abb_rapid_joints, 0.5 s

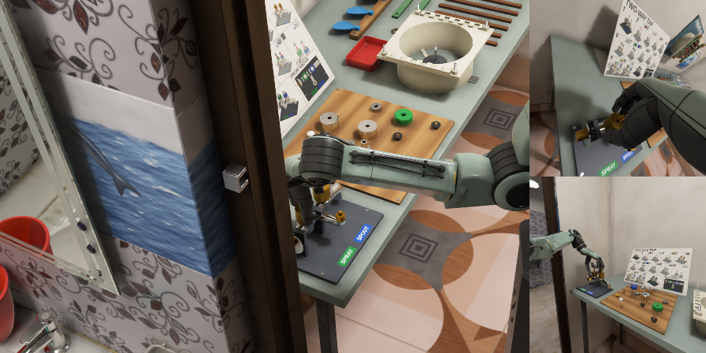R joints -99 13 96 -36 -98 68, 118 517 102, 0 -1 -100, 93 36 0, 39, tips 19 27 149, 30 85 150, 8 85 150, -13 49 79. Torso joints 789. Camera -1084 283 1347, 71 18 -68, 15 -98 -10
MoveAbsJ [-98.7,12.7,96.4,-36.4,-98.3,68.5], vmax, fine, tool0;
g_MoveTo 39.2;
Set_thumb [19.2,26.7,148.7];
Set_index [30.4,84.9,149.9];
Set_middle [8.4,85.2,149.7];
Set_ring [-13.3,48.5,79.3];
Set_torso [788.7];

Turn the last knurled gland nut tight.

MoveAbsJ [-90.2,4.3,107.3,-16.9,-78.6,26.3], vmax, fine, tool0;
g_MoveTo 39.5;
Set_thumb [19.1,26.9,148.7];
Set_index [30.5,84.8,149.9];
Set_middle [8.4,85.4,149.7];
Set_ring [-13.2,48.5,78.6];
